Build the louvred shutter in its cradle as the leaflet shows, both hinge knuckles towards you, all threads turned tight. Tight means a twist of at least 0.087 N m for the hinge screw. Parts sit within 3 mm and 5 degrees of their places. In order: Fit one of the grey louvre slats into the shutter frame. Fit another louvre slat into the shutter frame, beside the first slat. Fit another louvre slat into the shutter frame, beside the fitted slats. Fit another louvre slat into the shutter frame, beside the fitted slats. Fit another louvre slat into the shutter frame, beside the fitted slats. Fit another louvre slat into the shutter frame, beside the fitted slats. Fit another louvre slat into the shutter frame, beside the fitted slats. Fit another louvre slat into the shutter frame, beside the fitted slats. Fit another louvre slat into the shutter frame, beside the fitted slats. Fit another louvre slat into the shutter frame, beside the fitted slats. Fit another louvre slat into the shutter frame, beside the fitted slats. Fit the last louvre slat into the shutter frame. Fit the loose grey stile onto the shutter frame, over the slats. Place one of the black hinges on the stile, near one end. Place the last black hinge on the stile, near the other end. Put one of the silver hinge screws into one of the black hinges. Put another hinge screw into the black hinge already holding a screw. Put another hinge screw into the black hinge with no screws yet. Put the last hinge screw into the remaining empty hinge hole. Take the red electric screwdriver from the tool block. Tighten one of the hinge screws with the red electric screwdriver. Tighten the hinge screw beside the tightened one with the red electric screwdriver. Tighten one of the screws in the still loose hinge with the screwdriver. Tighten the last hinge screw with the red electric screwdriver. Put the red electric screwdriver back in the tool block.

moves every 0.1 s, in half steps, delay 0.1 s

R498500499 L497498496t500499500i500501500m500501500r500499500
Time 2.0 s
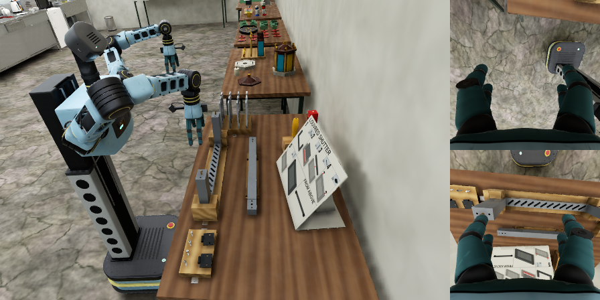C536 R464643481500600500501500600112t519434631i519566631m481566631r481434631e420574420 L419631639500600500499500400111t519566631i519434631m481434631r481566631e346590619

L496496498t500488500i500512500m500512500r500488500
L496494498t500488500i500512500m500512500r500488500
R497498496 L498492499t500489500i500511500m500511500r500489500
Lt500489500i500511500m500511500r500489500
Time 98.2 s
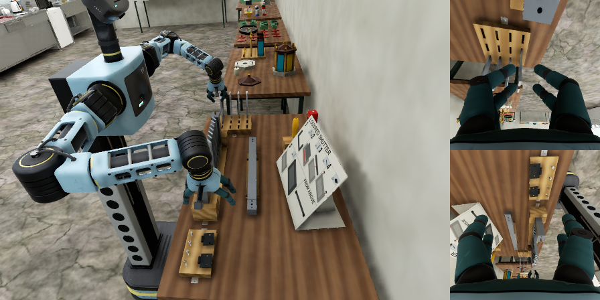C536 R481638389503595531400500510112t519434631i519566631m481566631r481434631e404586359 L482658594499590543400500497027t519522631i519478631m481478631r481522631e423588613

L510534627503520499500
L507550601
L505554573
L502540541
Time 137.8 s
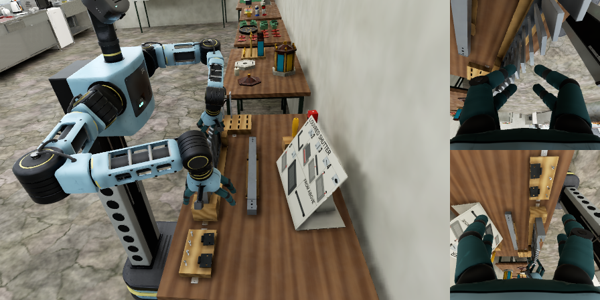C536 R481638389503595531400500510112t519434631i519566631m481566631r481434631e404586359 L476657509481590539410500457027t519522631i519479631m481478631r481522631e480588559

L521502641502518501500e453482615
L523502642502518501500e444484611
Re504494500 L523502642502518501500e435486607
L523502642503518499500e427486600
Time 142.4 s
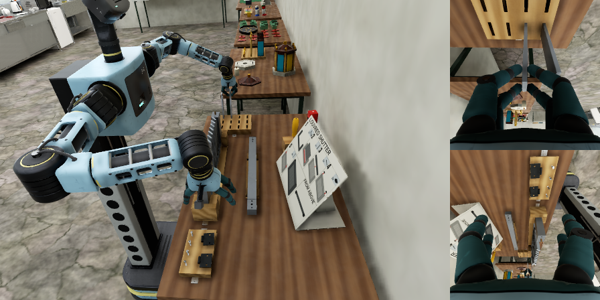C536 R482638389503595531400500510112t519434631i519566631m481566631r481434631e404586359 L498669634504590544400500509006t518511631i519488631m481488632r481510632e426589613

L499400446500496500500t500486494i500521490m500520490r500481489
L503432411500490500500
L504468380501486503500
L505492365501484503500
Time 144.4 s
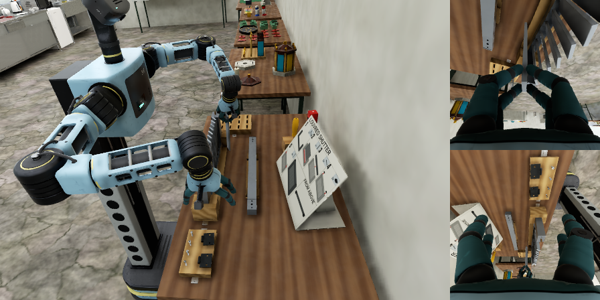C536 R481638389503595531400500510112t519434631i519566631m481566631r481434631e404587359 L493655527486589543405500469002t518509631i519490631m481490631r481508631e474588576

L482502358498484499500e535508372
L482502358498484499500e523516374
L480504357498484499500e512516373
L480502357498484499500
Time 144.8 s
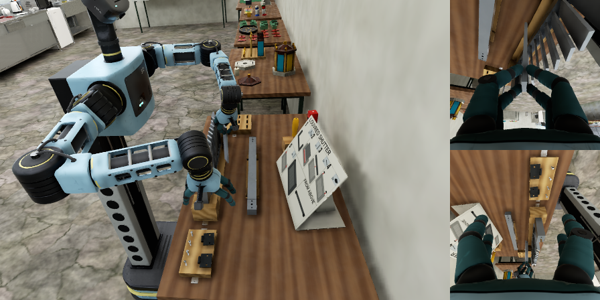C536 R481638389503595531400500510112t519434631i519566631m481566631r481434631e404586359 L491655503483589542408501461002t518509631i519490631m481490631r481508631e480589555

L479502359498484499500
L479500359498484499500
L479502359498484499500t500487494i500521489r500483491
L474502365496484498500
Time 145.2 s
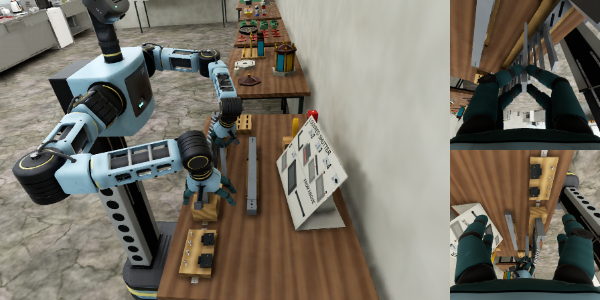C536 R481638389503595531400500510112t519434631i519566631m481566631r481434631e404586359 L488656479479589540412501452002t518509631i519490631m481490631r481508631e480592532

L456504399495488497500
L434506444492492494500e486506469
L415510506487496489500e519498549
L404510556484498488500e535496597
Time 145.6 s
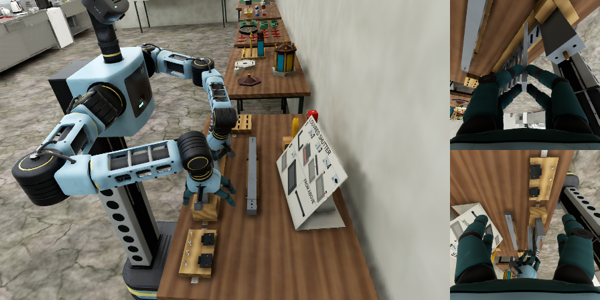C536 R481638388503595531400500510112t519434631i519566631m481566631r481434631e404586359 L478657463479591536416501447002t518509631i519490631m481490631r481508631e475594518

L404510585482498487500e537492613
L414508583483498490500e525498601
L446518556e512504563
L478528527
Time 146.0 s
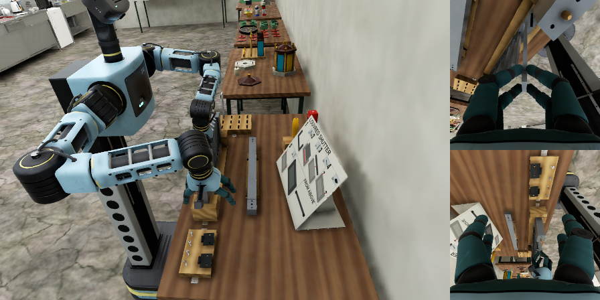C536 R481638389503595531400500510112t519434631i519566631m481566631r481434631e404586359 L465659474486595527416502446002t518509631i519490631m481490631r481508631e480593533

L498526508500500500500
hold
L501504503
hold
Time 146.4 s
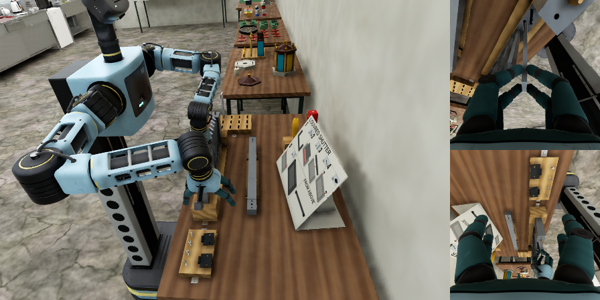C536 R481639389503595531400500510112t519434631i519566631m481566631r481434631e404586359 L465662476486595526416502446002t518509631i519490631m481490631r481508631e480595536

hold
hold
hold
hold
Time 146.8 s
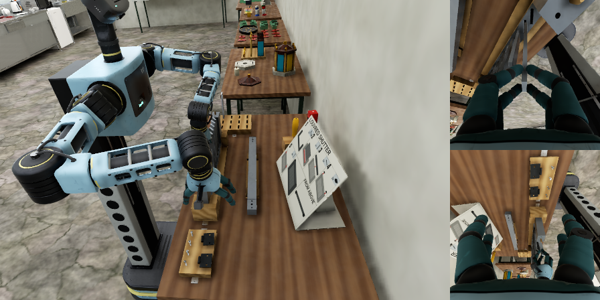C536 R481638389503595531400500510112t519434631i519566631m481566631r481434631e404586359 L465662476486595526416502446002t518509631i519490631m481490631r481508631e480595537

L498498504
hold
hold
Lr500484492
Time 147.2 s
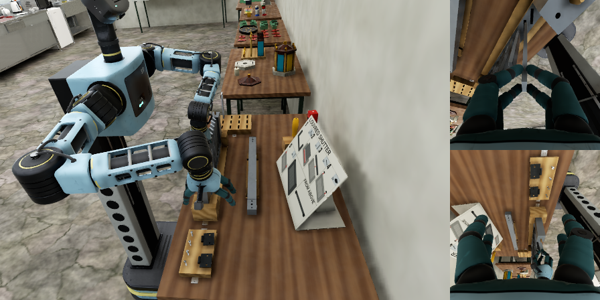C536 R481638389503595531400500510112t519434631i519566631m481566631r481434631e404586359 L465662476486595526416502446002t518509631i519490631m481490631r481508631e480595537

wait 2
L504502502
L506506501
L506510501
L502512501
L499508502498500499500
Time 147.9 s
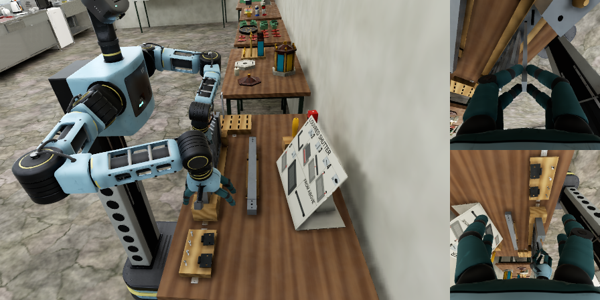C536 R481638389503595531400500510112t519434631i519566631m481566631r481434631e404586359 L466664476486595526416502446002t518509631i519490631m481490631r481508631e480595536

hold
hold
hold
L497500501
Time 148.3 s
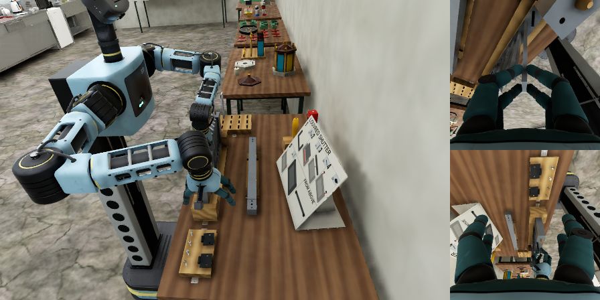C536 R481638389503595531400500510112t519434631i519566631m481566631r481434631e404586359 L466664476486596526416502446002t518509631i519490631m481490631r481508631e480596537

L497502501
L497504501
L496506503
L496508505
L497508507t500487493i500522488m500517492
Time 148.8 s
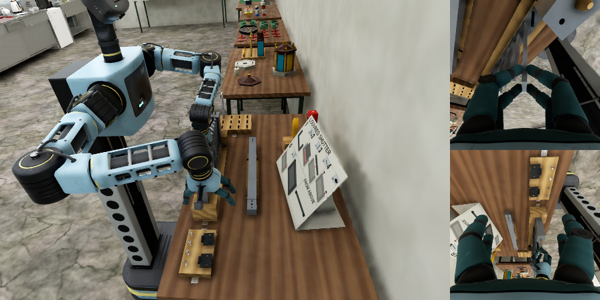C536 R481638389503595531400500510112t519434631i519566631m481566631r481434631e404586359 L466665476486596526416502446002t518509631i519490631m481490631r481508631e480596537

L501508503503500504500
L507508495508500506500
L518510477514500511500
L525510466519500516500
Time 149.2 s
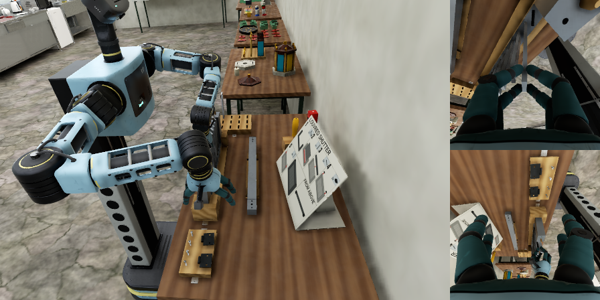C536 R481638389503595531400500510112t519434631i519566631m481566631r481434631e404586359 L466667476484595528416502446002t518509630i519490631m481490631r481508631e479598533

L520508472516500512500
L510502485
L501500498502500501500
hold
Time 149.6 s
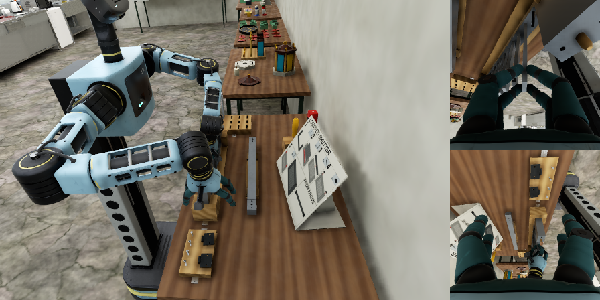C536 R481639389503595531400500510112t519434631i519566631m481566631r481434631e404586359 L469668471477590536416501446002t518509630i519490631m481490631r481508631e477599526

hold
hold
hold
L501502498500500500500t500493497i500512495m500509496r500492497
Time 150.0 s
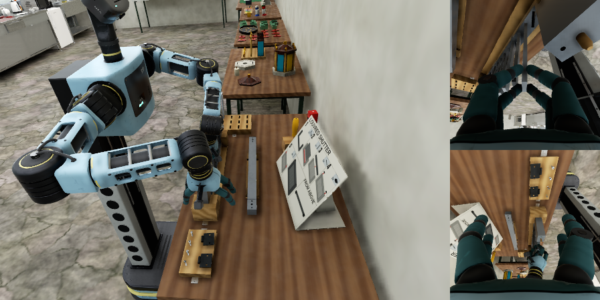C536 R481638389503595531400500510112t519434631i519566631m481566631r481434631e404586359 L470668471477591536416501446002t518509630i519490631m481490631r481508631e477599526

L502504496502500501500t500499500i500501500m500499500r500501500
L500506496t500502500i500498500m500498500r500502500
L497500496t500504500i500496500m500496500r500504500
L497472501500500500500t500511500i500490500m500490500r500511500
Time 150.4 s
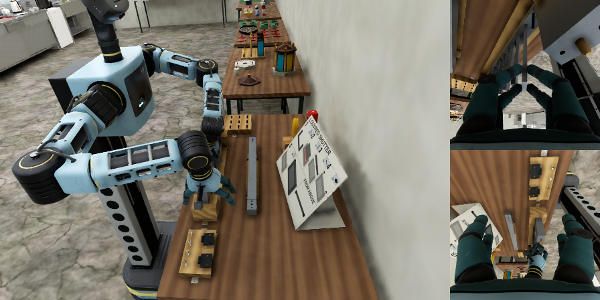C536 R481638389503595531400500510112t519434631i519566631m481566631r481434631e404586359 L470669470477590537416501446005t518510631i519489631m481488631r481510631e476600524

L499442511t500511500i500489500m500490500r500511500
L501430540498504499500i500493500m500493500
L505438573497508501500t500503500e523464576
L506460607497512501500e523466604
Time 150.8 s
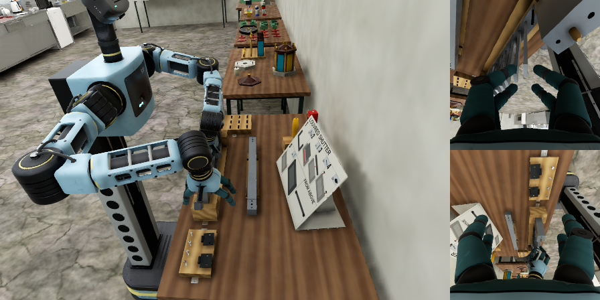C536 R481638389503595531400500510112t519434631i519566631m481566631r481434631e404586359 L470662472477590537416501446026t519521631i519479631m481479631r481520631e478597527

L510480627496514500500
L512494637496516500500
L510500640496516500500
L510502640497516501500
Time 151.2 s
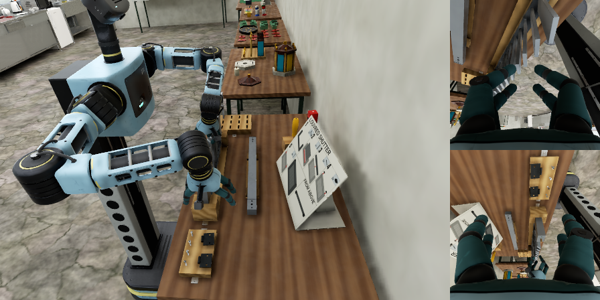C536 R481638389503595531400500510112t519434631i519566631m481566631r481434631e404586359 L472657491481592535412500453027t519522631i519479631m481478631r481522631e481592547

L510502640498516499500
L510502640496516498500e458480629
L510500640496516498500
L509502642496518500500
